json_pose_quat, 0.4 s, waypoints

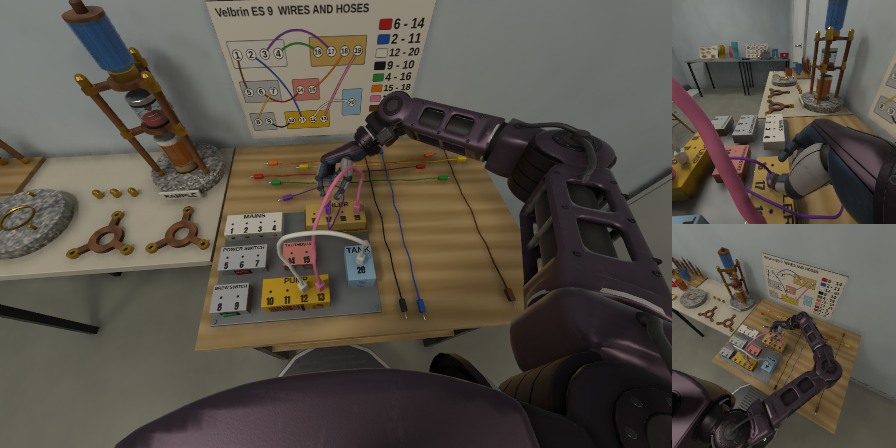R 460 -23 110, -60 25 -76, 38 92 0, 9, tips 13 24 104, 13 55 105, 6 36 62, -8 34 55, -18 33 48. Base. Head -5 57. Camera 121 -8 518, 54 -4 -84, -8 -100 0
{"arm": {"position": [0.460, -0.023, 0.110], "rotation": [0.339, -0.183, -0.920, -0.067], "gripper": 0.009, "thumb": [0.013, 0.024, 0.104], "index": [0.013, 0.055, 0.105], "middle": [0.006, 0.036, 0.062], "ring": [-0.008, 0.034, 0.055], "little": [-0.018, 0.033, 0.048]}, "base": [0.000, 0.000, 0.000], "head": [-0.084, 0.999]}

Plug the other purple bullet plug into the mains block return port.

{"arm": {"position": [0.482, -0.032, 0.141], "rotation": [0.232, -0.190, -0.953, -0.045], "gripper": 0.015, "thumb": [0.013, 0.019, 0.104], "index": [0.013, 0.059, 0.105], "middle": [0.006, 0.037, 0.062], "ring": [-0.008, 0.034, 0.054], "little": [-0.018, 0.033, 0.049]}, "head": [-0.086, 0.999]}
